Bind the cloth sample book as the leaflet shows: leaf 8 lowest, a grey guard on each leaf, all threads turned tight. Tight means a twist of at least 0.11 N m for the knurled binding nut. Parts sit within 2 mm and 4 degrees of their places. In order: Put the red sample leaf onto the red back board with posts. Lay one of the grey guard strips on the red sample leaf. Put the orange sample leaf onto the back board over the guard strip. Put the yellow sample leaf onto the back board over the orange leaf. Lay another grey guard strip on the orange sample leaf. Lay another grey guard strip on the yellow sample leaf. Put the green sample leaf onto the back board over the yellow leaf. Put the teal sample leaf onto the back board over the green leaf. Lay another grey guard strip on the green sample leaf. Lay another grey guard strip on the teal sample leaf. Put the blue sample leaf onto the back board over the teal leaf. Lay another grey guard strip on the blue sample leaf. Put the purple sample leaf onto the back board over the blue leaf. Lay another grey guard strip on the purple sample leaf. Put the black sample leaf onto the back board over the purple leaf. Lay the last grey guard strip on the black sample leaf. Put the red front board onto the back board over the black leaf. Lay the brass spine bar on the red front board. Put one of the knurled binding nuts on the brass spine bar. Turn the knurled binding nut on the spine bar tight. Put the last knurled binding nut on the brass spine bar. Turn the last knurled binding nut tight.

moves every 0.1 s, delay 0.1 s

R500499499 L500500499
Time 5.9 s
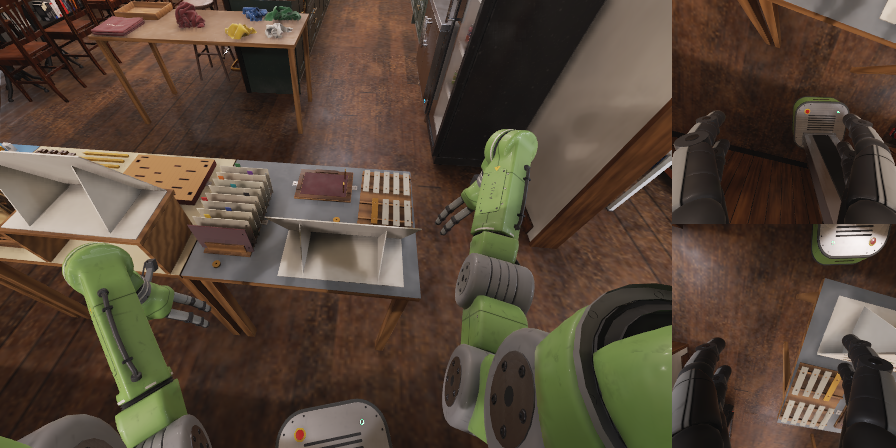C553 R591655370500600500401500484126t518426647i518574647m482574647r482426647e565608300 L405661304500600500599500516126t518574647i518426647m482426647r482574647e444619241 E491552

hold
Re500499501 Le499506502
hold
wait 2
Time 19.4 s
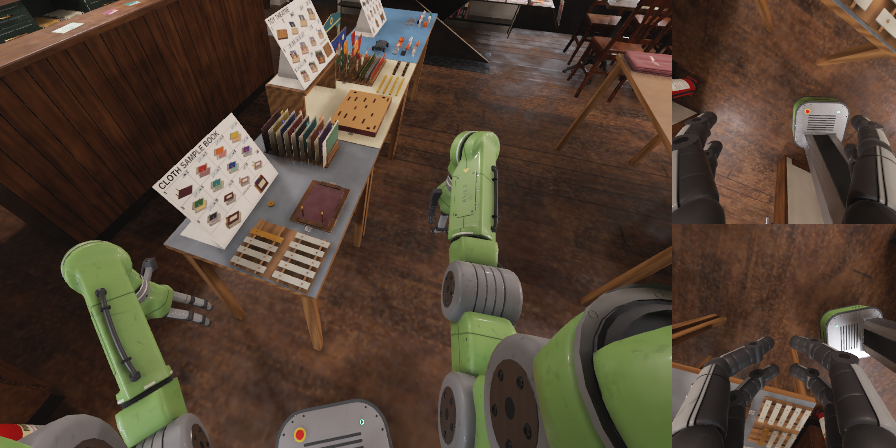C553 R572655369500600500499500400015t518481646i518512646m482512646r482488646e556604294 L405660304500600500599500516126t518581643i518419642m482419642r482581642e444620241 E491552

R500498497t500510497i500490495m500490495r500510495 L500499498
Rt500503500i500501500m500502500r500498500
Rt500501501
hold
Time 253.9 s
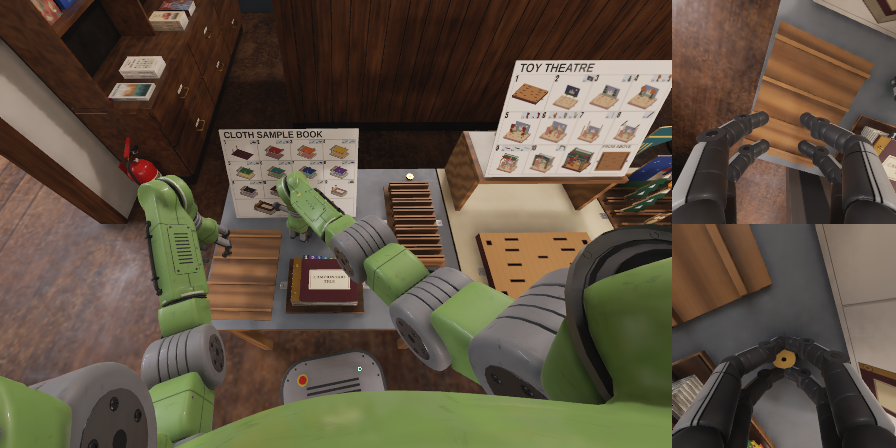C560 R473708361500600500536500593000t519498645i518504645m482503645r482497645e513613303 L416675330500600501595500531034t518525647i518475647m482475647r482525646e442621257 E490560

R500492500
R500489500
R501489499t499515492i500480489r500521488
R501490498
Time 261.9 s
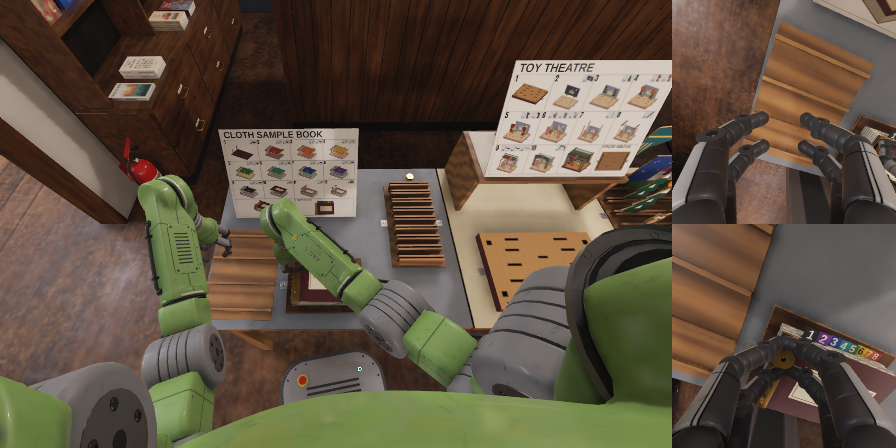C560 R471693328500600500598500521000t519495646i518503646m482504645r482498645e525623274 L416675331500600501595500531034t518525647i518475647m482475647r482525646e442621257 E490560

R501499500500563500500
R501499500500562500500
R501499500500562500500r500517491
R501499500500562500500
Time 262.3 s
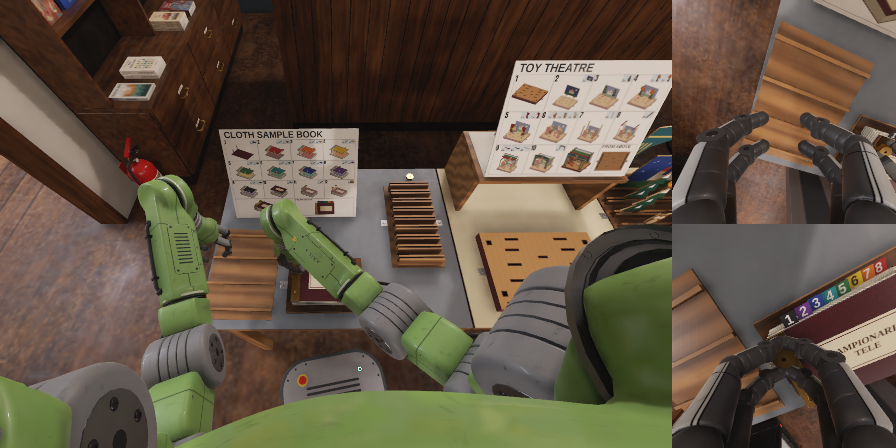C560 R471693328500600500578500438000t519495647i518503646m482505646r482498645e525625274 L416675331500600501595500531034t518525647i518475647m482475647r482525646e442621258 E490560

R501499500500562500500t500514493
R501499499500563500500t500513493i500483490m500483491r500515491
R501499499501563500500t500512494i500483491r500514492
R501499499501562500500r500515492
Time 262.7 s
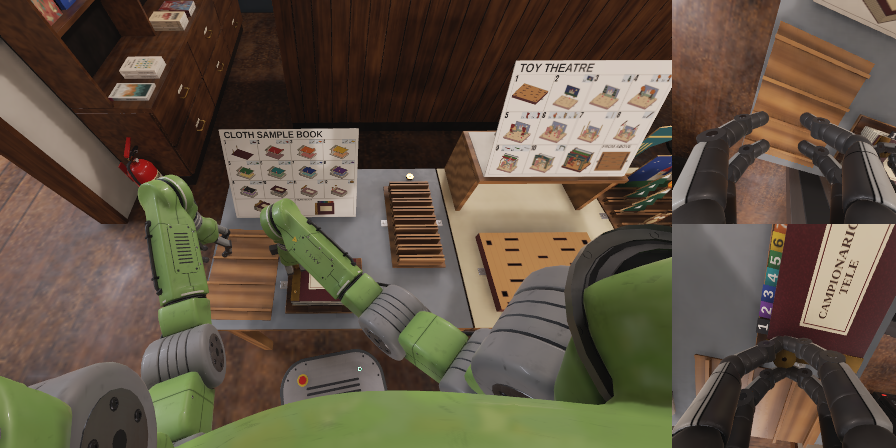C560 R470693328500600500501500400000t519496646i518503646m482505646r482498645e525628274 L416675331500600501595500531034t518525647i518475647m482475647r482525646e442621258 E490560

R501499499500562500500t500513493i500481489m500481490r500516491
R501499500500562500500
R501499500500562500500i500482490m500482491
R501499499500562500500i500481489m500481490
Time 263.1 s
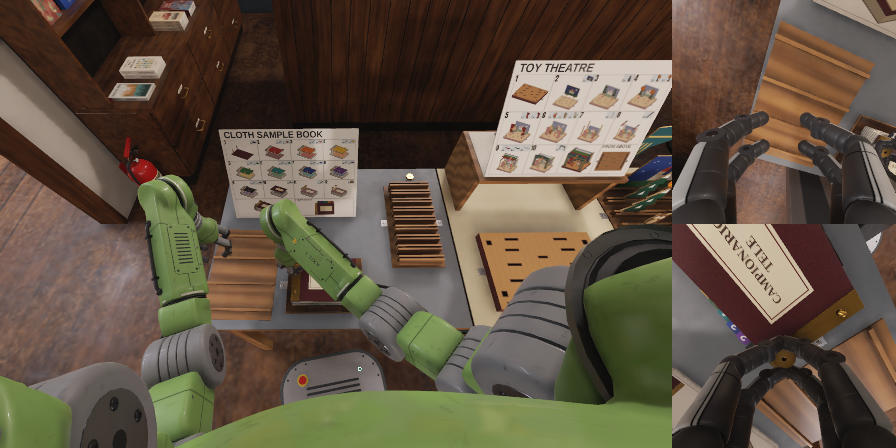C560 R471693328501600500424500435000t519496646i518503646m482505646r482498645e525630274 L416675331500600501595500531034t518525647i518475647m482475647r482525646e442621258 E490560

R501499499500563501500r500517491
R501499500500563501500
R501499500500562500500
R501499500500562500500
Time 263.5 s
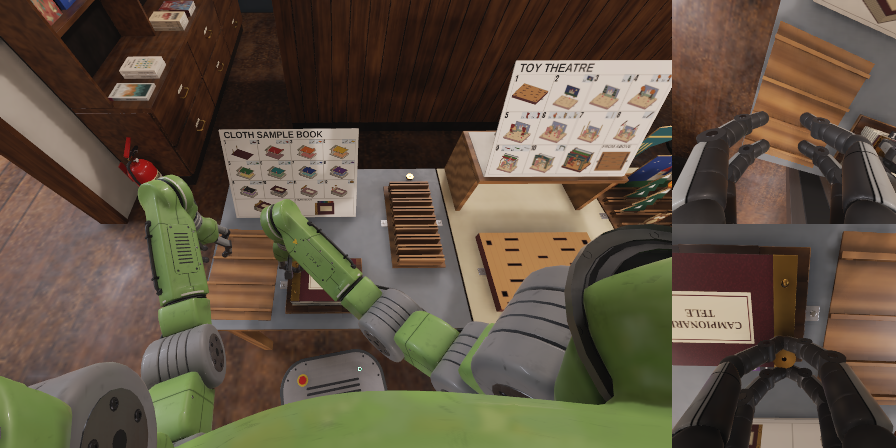C560 R471693328500600500402500518000t519496646i518503646m482505646r482498645e525632274 L416675331500600501595500531034t518525647i518475647m482475647r482525646e442621257 E490560

R501499500500562500500
R501499500500562500500
R501499499500558500500
R501499499501538500500r500517490
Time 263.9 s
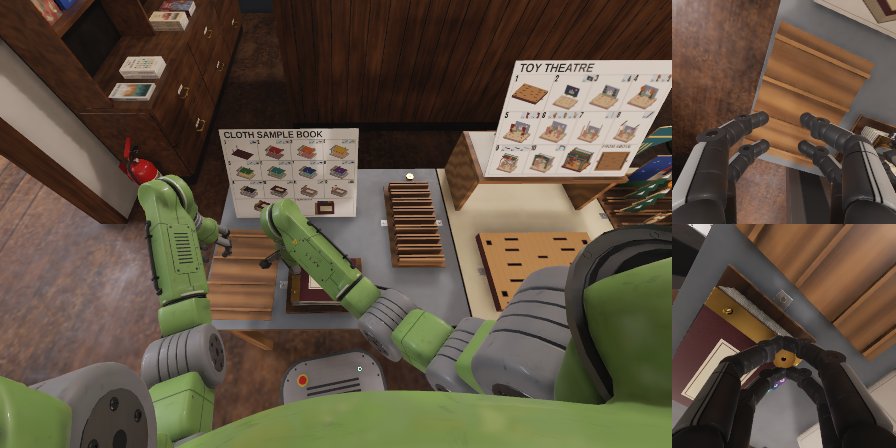C560 R471693328500600500450500587000t519495646i518503646m482505646r482498646e525634274 L416675331500600501595500531034t518525647i518475647m482475647r482525646e442621258 E490560

hold
R501499499500503500500t499512494i500484492m500485492r500514492
Rt499510495i500487493m500488494r500512494
hold
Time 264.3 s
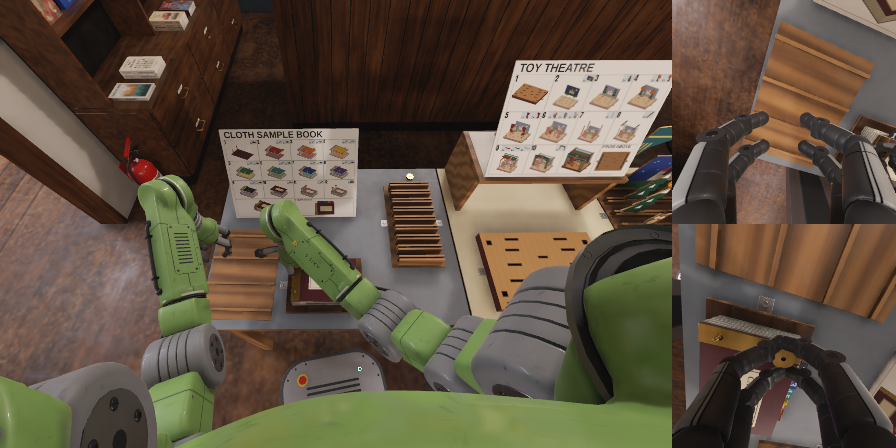C560 R471693328500600500472500596000t519495646i518503646m482504646r482498645e525634274 L416675331500600501595500531034t518525647i518475647m482475647r482525646e442621257 E490560

R501499499500499500500i500487493r500511494
R501499500500497500500t499505497i500493496m500493496r500506496
R501499500500491500500t499497499i500503499m500502499r500496499e500495500 Le500501501
R501499499500473500500t500491500i500510500m500509501r500489501
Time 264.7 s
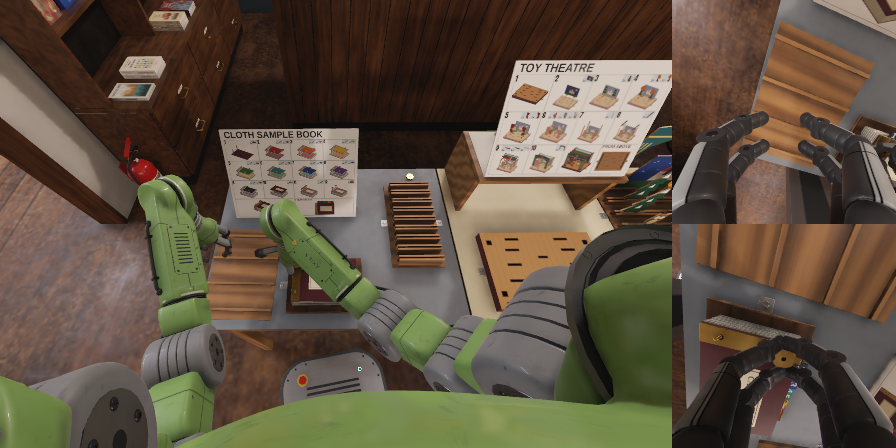C560 R471693328500600500469500595000t519495646i518503646m482504645r482497645e525634274 L416675331500600501595500531034t518525647i518475647m482475647r482525646e442621257 E490560

R501498499500454500500t500490501i500512501m500511502r500488502
R501498499500443501500t500491502i500512502m500511502r500489502
R501500499500441500500t500496501i500505501m500505501r500495501
R501500499500441500500t500499500i500501500m500501500r500499500
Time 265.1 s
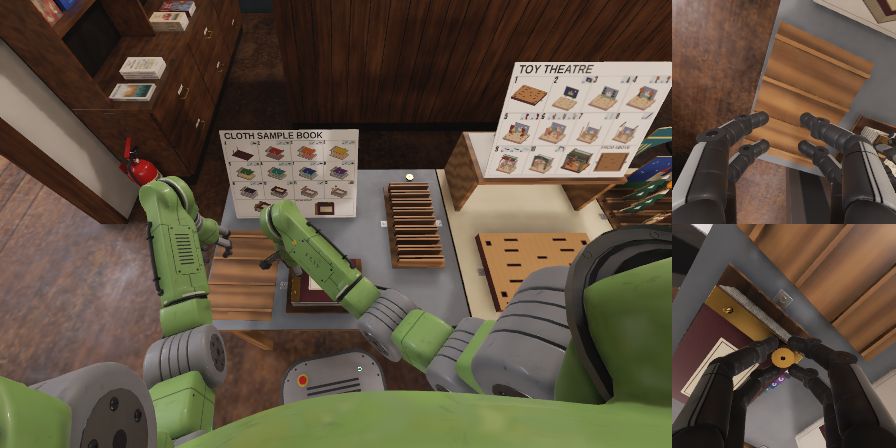C560 R470693328500600500418500557014t519485647i518515647m482515647r482485647e525633274 L416676331500600501595500531034t518525647i518475647m482475647r482525646e442622257 E490560

R501499499500441500500t500501500i500499500
R501499499500441500500m500499500r500501500
R501500499500441500500
R501500499500441500500
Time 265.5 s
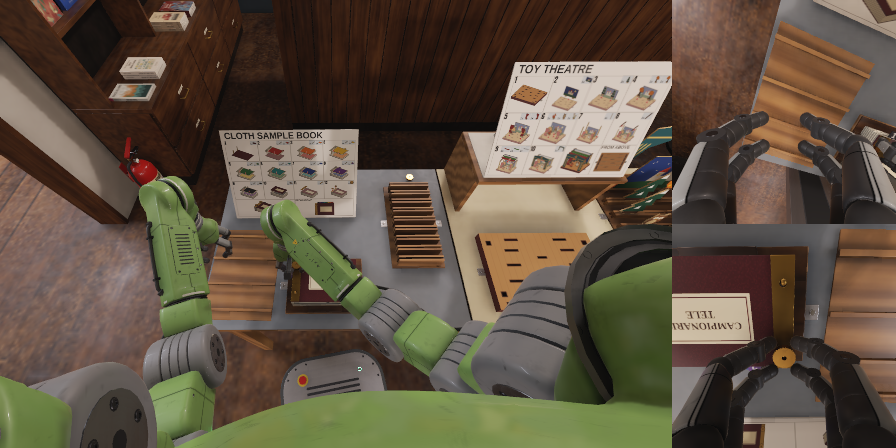C560 R471694328500600500403500478013t519485647i518515647m482515647r482485647e526632274 L416676331500600501595500531034t518525647i518475647m482475647r482525646e442622258 E490560

R501499500500441500500
R501499499500441500500
R501500499500441500500
R501500499500441500500
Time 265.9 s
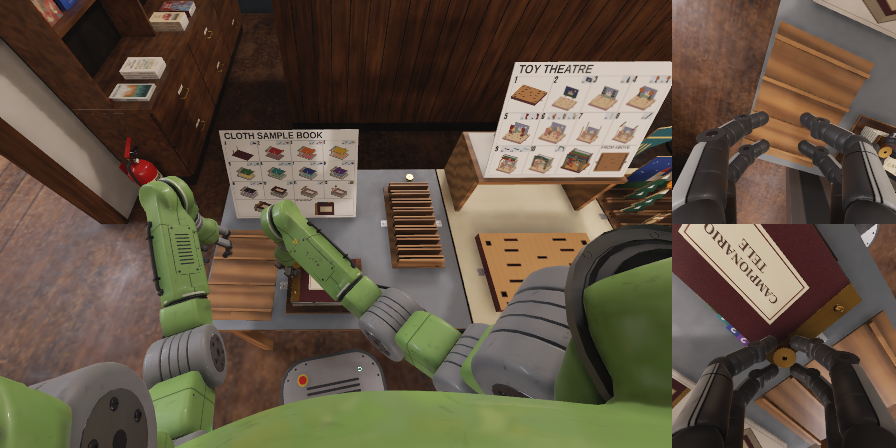C560 R471694328500600500451500413013t519485647i518515647m482515647r482485647e526630274 L416676331500600501595500531034t518525647i518475647m482475647r482525646e442622258 E490560

R501499499500441500500
R500499499500441500500
R500499499500441500500
R501499499500441500500
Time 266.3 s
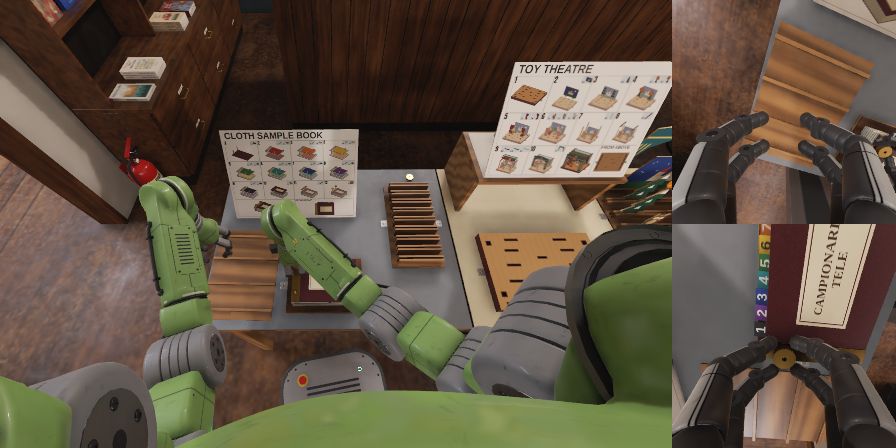C560 R470694328500600500532500405013t519485647i518515647m482515647r482485647e525628274 L416676331500600501595500531034t518525647i518475647m482475647r482525646e442622258 E490560

R501499499500441500500
R501500499500441500500
R501500500500441500500
R501499500500441501500
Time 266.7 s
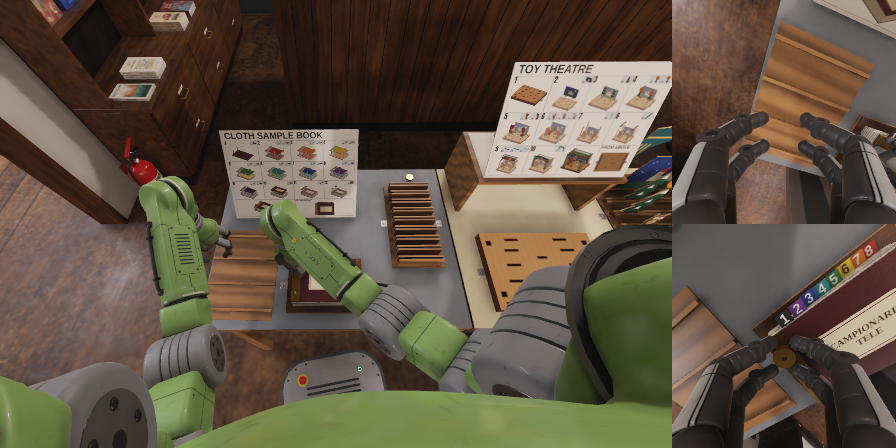C560 R470694328501600500592499461013t519485647i518515647m482515647r482485647e525626274 L416676331500600501595500531034t518525647i518475647m482475647r482525646e442622258 E490560

R501499499500442501500
R501499499500441500500
R501499499500441500500
R501500499500441500500
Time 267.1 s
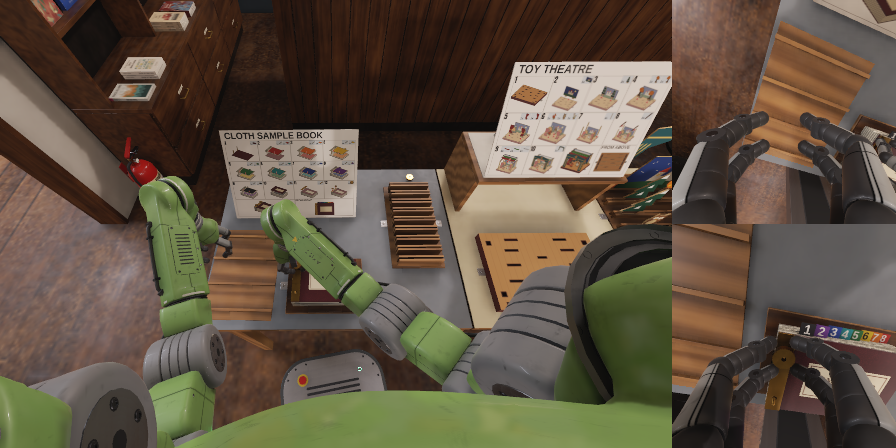C560 R470694328500600500591500542013t519485647i518515647m482515647r482485647e525624274 L416676331500600501595500531034t518525647i518475647m482475647r482525646e442622258 E490560

R501500499500441500500
R501499499500441500500
R500499499500445500500
R501499500500464501500
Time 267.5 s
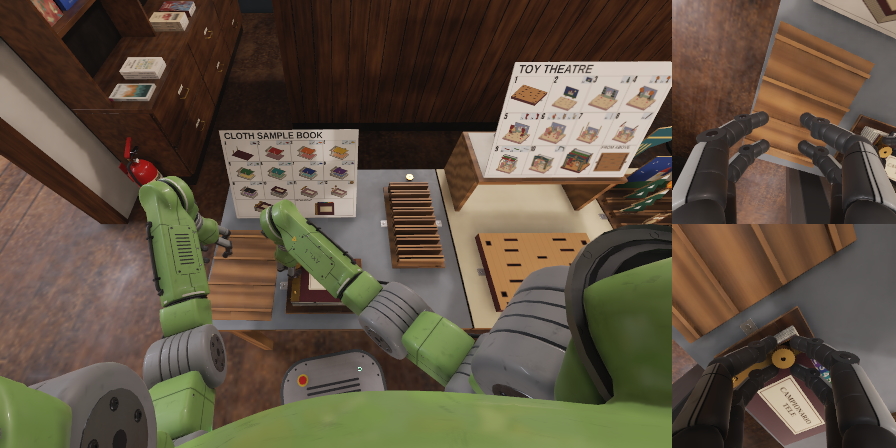C560 R471694328501600500531500595013t519485647i518515647m482515647r482485647e525622274 L416676331500600501595500531034t518525647i518475647m482475647r482525646e442622258 E490560

R501500499
R501499499500498500500
hold
hold
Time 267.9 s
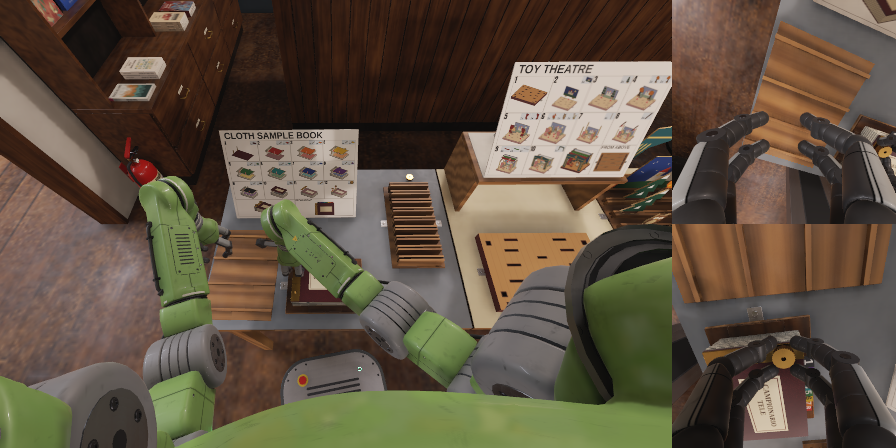C560 R471694328500600500509500600013t519485647i518515647m482515647r482485647e525622274 L416676331500600501595500531034t518525647i518475647m482475647r482525646e442622258 E490560

R501500499500501500500t500503500i500497500m500497500r500503500
R501500499500502500500t500506500i500495500m500495500r500505500
R501500500500504500500i500495500m500495500r500505500
R501499500500505500500t500506500i500495500m500494500r500505500
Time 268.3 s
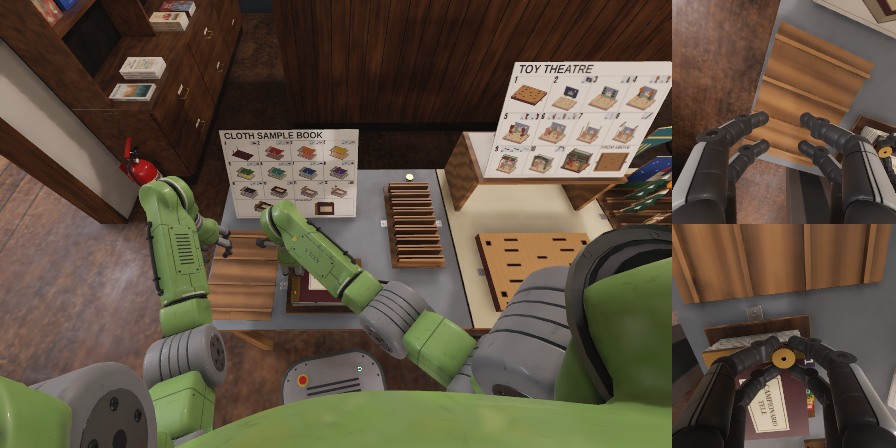C560 R471694328500600500512500599004t519490647i518511647m482511647r482489647e525622274 L416676331500600501595500531034t518525647i518475647m482475647r482525646e442622258 E490560

R501499499500506500500t500506500i500495500m500494500r500505500
R501500499500510500500i500495500m500495500r500506500
R501500499500529500500t500504498i500494498m500495498r500506498
R501500499501549500500t500508496i500488495m500489495r500511495
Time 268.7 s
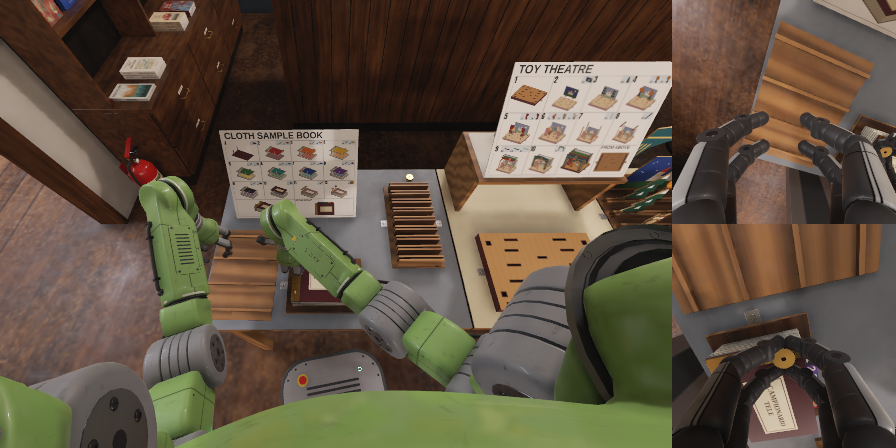C560 R471694328501600500532500595000t519494648i518507647m482507647r482493647e525623274 L416676331500600501595500531034t518525647i518475647m482475647r482525646e442622258 E490560

R501500500501560500500t500513494i500483492m500483492r500517492
R501499500500563501500t499514494i500482491m500481491r500518491
R501499500500563501500t499515493i500480490m500480490r500519490
R500499499500563500500t499510495i500486493m500483492r500516492
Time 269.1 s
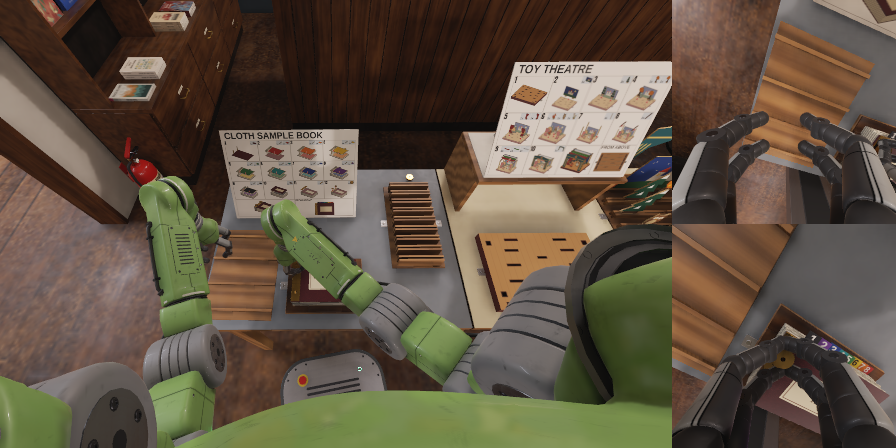C560 R471694328500600500593500537000t519497647i518504646m482506647r482495646e525625274 L416676331500600501595500531034t518525647i518475647m482475647r482525646e442622258 E490560

R500499499500563500500t500509495i500487494m500485493r500514493
R500499500501563500500i500488494r500513494
R500499500501563500500i500487493r500514493
R500499500500563500500t499510495i500485492m500483491r500516492
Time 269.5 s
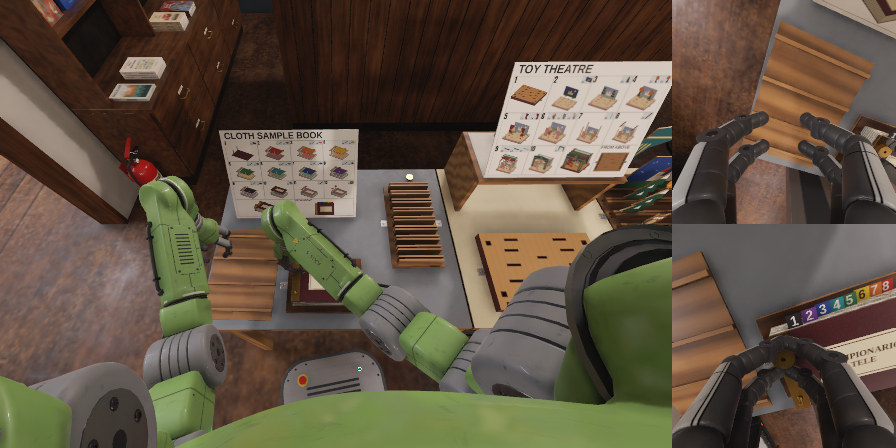C560 R471694328500600500587500451000t519497646i518504646m482506647r482495647e526628274 L416676331500600501595500531034t518525647i518475647m482475647r482525646e442622258 E490560

R500499500500563500500t499511494i500483491m500481490r500518491
R501499500500563500500m500480490r500518490
R501499500500563500500m500483491r500516491
R501499500500563500500t500512494m500482491
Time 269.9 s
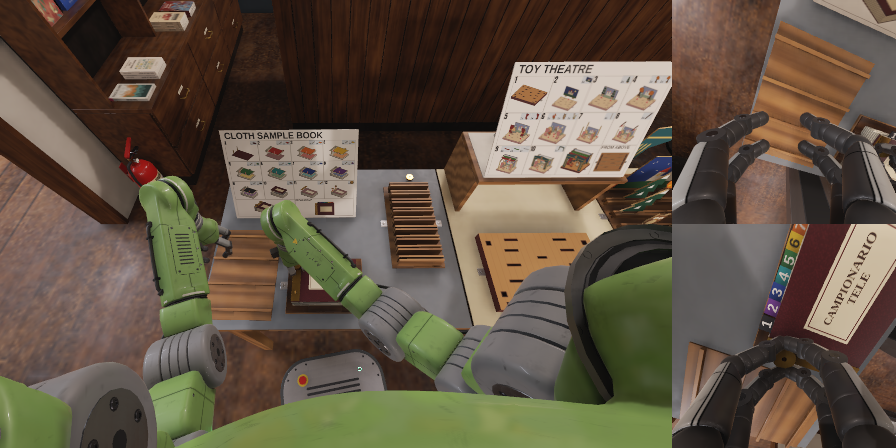C560 R471694328500600500517500401000t519497646i518504646m482505647r482497645e526630274 L416676331500600501595500531034t518525647i518475647m482475647r482525646e442622258 E490560

R501499499500563500500i500483491m500481490
R501499499500563500500
R501499499500563500500i500484492m500482491r500514493
R501499499500563500500t499511494i500485492m500484491
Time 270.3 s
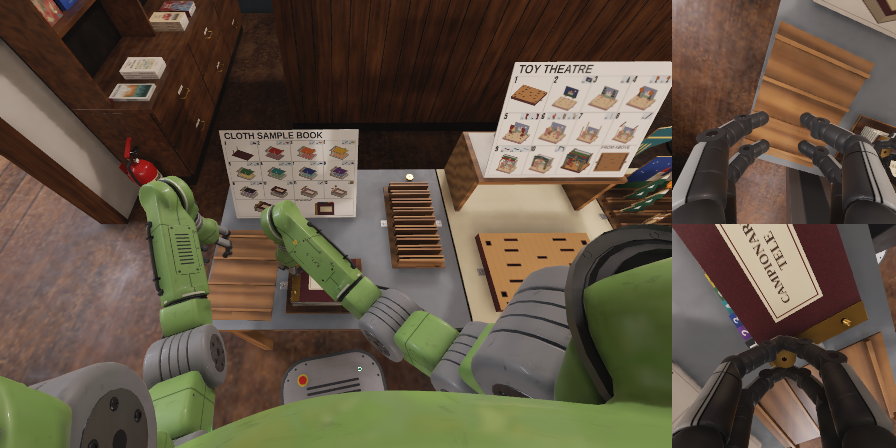C560 R471694328500600500434500425000t519497646i518504646m482505647r482497645e526632274 L416676331500600501595500531034t518525647i518475647m482475647r482525646e442622257 E490560

R501499499500563500500t499510495i500486493m500484492r500513494
R501499499500563500500
R501499500500563500500i500485492m500483491r500514493
R501499500500563500500i500486493m500484492r500513493
